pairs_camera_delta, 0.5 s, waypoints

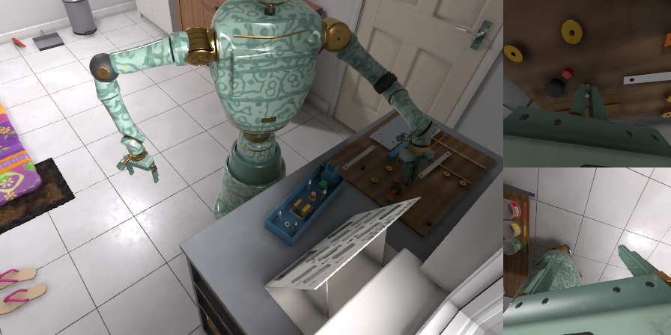R -460 35 1467, -3 68 73, -94 -28 21, 110. L 594 41 1291, 2 84 54, 98 -12 15, 9. Base. Camera 1798, 3 -68 -73

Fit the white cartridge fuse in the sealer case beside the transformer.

R: position x=+0 y=+0 z=+0 | L: position x=-64 y=-13 z=-52 grip=-9 | base forward=+0 left=-1 turn_left=+0.0
